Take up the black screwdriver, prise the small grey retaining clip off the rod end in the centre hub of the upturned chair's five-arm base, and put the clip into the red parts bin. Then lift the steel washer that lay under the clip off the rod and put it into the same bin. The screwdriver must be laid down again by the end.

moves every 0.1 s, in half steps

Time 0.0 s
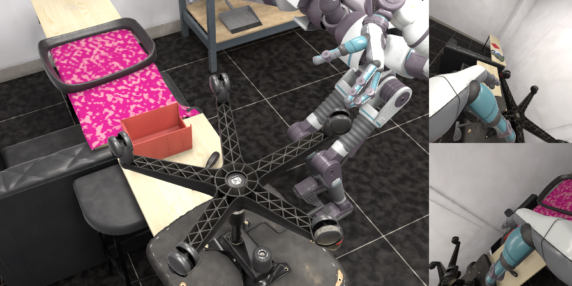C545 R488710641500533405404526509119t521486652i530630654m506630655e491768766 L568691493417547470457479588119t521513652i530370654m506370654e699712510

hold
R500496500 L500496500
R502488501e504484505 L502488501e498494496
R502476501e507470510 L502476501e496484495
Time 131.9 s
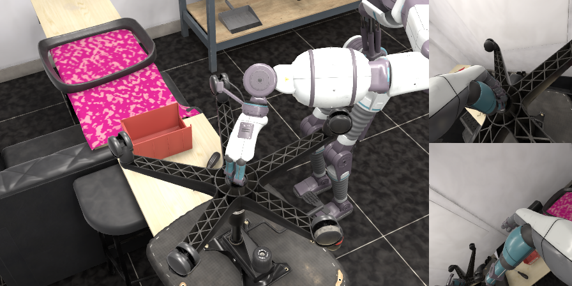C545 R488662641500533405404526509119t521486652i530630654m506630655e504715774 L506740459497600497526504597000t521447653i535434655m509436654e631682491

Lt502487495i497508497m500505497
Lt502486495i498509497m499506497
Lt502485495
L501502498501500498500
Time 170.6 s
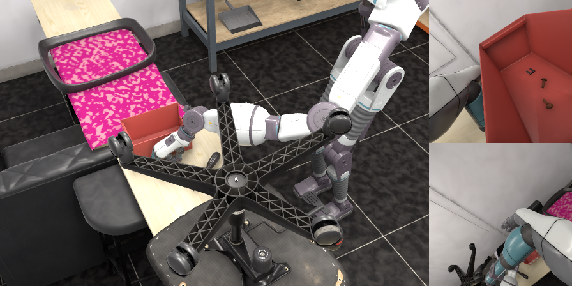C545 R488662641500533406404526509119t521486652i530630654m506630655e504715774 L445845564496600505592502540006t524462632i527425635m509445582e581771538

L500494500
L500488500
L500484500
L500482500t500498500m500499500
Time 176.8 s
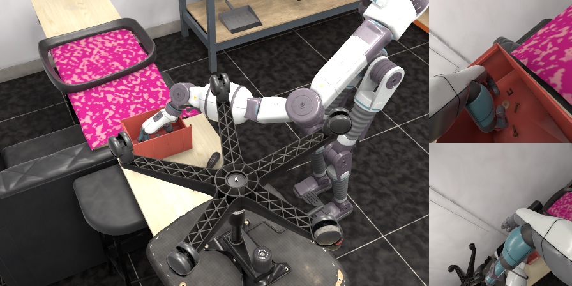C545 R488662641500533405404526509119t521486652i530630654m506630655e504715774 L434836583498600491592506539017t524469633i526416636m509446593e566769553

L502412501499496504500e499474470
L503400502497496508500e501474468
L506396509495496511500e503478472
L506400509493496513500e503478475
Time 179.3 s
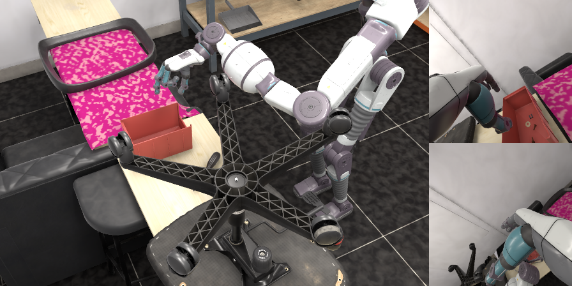C545 R488662641500533406404526509119t521486652i530630654m506630655e504715774 L451781599468591474580541544055t523493653i521390654m509446593e569762542

L515484513t502512500i500488500
Lt498512500i500491500
L500500500500500500500t497511499i500490499
Lt497508498i500493498
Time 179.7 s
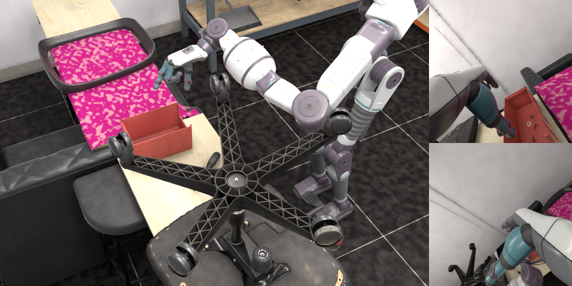C545 R488662641500533406404526509119t521486652i530630654m506630655e505715774 L453779601467590472579542545078t522509653i521374654m509446593e569762542

hold
hold
hold
Lt500501500
hold
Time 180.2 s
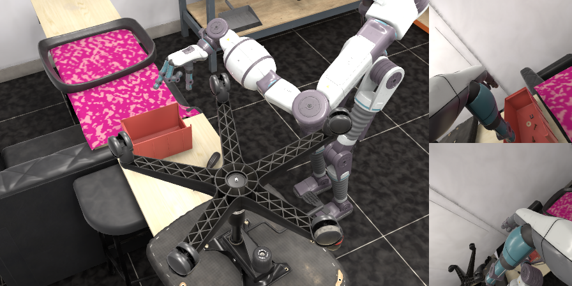C545 R488662641500533406404526509119t521486652i530630654m506630655e505715774 L453779601467590473579542544083t521514652i521375654m509446593e569762542

hold
hold
hold
hold
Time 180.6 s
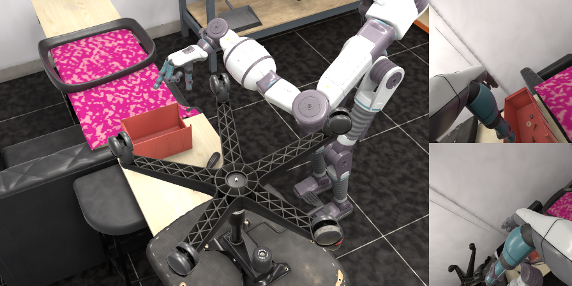C545 R488662641500533406404526509119t521486652i530630654m506630655e505715774 L453779601467590473579542544083t521514652i521375654m509446593e569762542

hold
hold
hold
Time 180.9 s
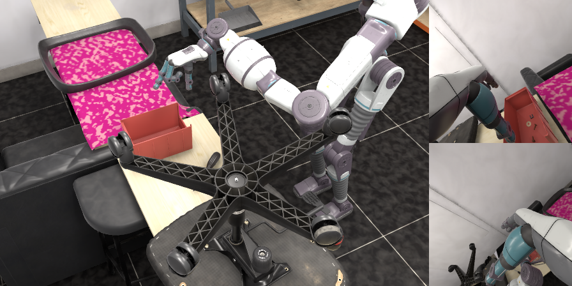C545 R488662641500533406404526509119t521486652i530630654m506630655e505715774 L453779601467590473579542544083t521514652i521375654m509446593e569762542

hold
hold
hold
hold
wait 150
done
